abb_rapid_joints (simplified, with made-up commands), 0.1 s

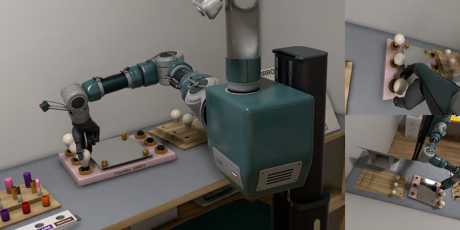R joints 58 98 -65 102 72 -94 120, 352 -554 93, 9 22 -97, -39 -89 -24, 57, tips 14 11 124, 24 83 125, 6 83 125, -10 41 59, -22 40 54. Torso joints 628. Base. Camera 510 845 677, -31 -90 -32, -94 34 -7
MoveAbsJ [58.1,97.7,-65.0,102.4,72.5,-94.1,119.5], v10, fine, tool0;
g_MoveTo 56.8;
Set_thumb [14.4,11.2,124.2];
Set_index [24.1,83.1,125.2];
Set_middle [5.7,82.9,125.4];
Set_ring [-10.4,41.3,58.8];
Set_little [-21.7,40.2,53.7];
Set_torso [627.8];
Set_base [0.0,0.0,0.0];

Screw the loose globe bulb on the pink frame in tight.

MoveAbsJ [58.6,102.6,-67.5,105.5,71.2,-80.6,92.3], v200, fine, tool0;
g_MoveTo 59.0;
Set_thumb [14.5,9.1,124.2];
Set_index [23.7,83.8,124.7];
Set_middle [6.5,84.0,125.2];
Set_ring [-10.4,40.9,63.2];
Set_little [-22.2,40.6,56.2];
Set_base [-0.1,0.0,0.0];
